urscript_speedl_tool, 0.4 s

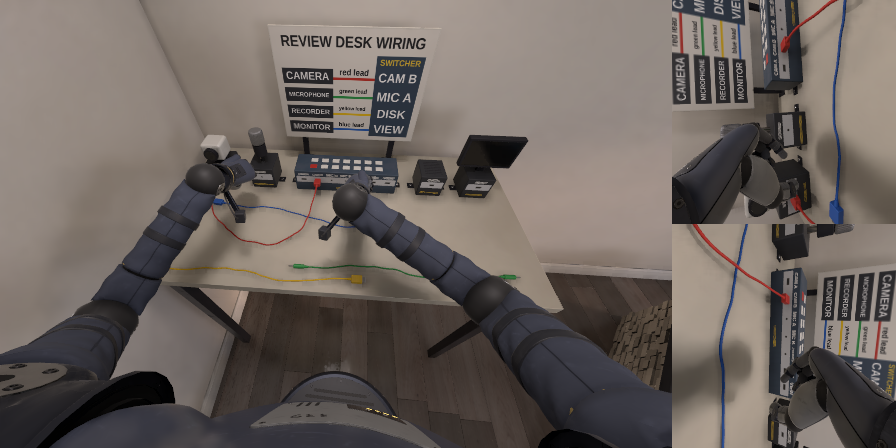R 94 493 473, 63 71 32, -46 2 89, 19, tips 15 23 124, 15 71 125, 7 43 74, -10 40 66, -21 39 59. L -295 495 548, -51 71 48, -69 0 -73, 20, tips 15 -23 124, 15 -71 126, 7 -43 74, -10 -40 66, -21 -39 60. Camera 1427, 0 79 62, 100 0 0

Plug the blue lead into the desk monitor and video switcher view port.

speedl(in_tool([-0.037, -0.087, 0.059, 0.46, 0.02, 0.51]), a=5) # right
rq_move(205) # right
set_thumb([0.000, 0.000, 0.000]) # right
set_index([0.000, 0.000, 0.000]) # right
set_middle([0.000, 0.000, 0.000]) # right
set_ring([0.000, 0.000, 0.000]) # right
set_little([0.000, 0.000, 0.000]) # right
speedl(in_tool([0.055, -0.030, -0.031, -0.39, 0.00, -0.40]), a=5) # left
rq_move(203) # left
set_thumb([0.000, 0.000, 0.000]) # left
set_index([0.000, 0.000, 0.000]) # left
set_middle([0.000, 0.000, 0.000]) # left
set_ring([0.000, 0.000, 0.000]) # left
set_little([0.000, 0.000, 0.000]) # left
